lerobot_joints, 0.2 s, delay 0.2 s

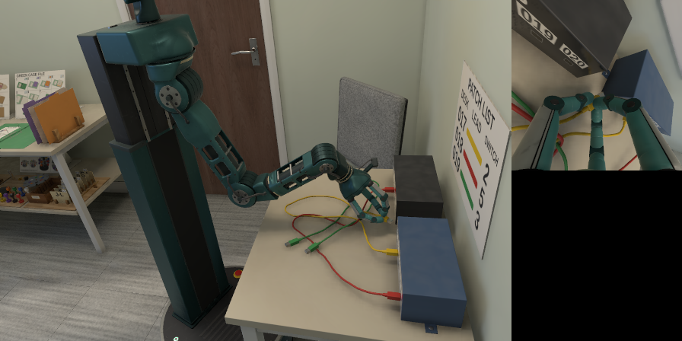R joints -22 17 105 25 -90 72, 565 208 59, 71 4 -70, 39 -85 36, 4, tips 0 -14 151, 2 1 145, -13 8 151. Torso joints 569. Base. Camera 868 -619 744, -58 64 -50, 79 60 -14
{"j1.pos": -21.8, "j2.pos": 17.3, "j3.pos": 104.6, "j4.pos": 25.0, "j5.pos": -89.7, "j6.pos": 72.1, "grip.pos": 3, "thumb_x.pos": 0.0, "thumb_y.pos": -14.2, "thumb_z.pos": 150.8, "index_x.pos": 1.8, "index_y.pos": 1.1, "index_z.pos": 145.1, "middle_x.pos": -13.2, "middle_y.pos": 7.6, "middle_z.pos": 151.0, "t1.pos": 568.7, "forward.pos": 0.0, "left.pos": 0.0, "turn_left.pos": 0.0}

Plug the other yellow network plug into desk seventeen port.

{"j1.pos": -27.9, "j2.pos": 15.6, "j3.pos": 111.7, "j4.pos": 30.2, "j5.pos": -98.4, "j6.pos": 67.5, "grip.pos": 0, "thumb_x.pos": 0.0, "thumb_y.pos": 3.9, "thumb_z.pos": 140.7, "index_x.pos": -7.2, "index_y.pos": -5.0, "index_z.pos": 138.0, "middle_x.pos": 8.9, "middle_y.pos": -7.4, "middle_z.pos": 134.9, "t1.pos": 568.7, "forward.pos": 0.0, "left.pos": 0.0, "turn_left.pos": 0.0}
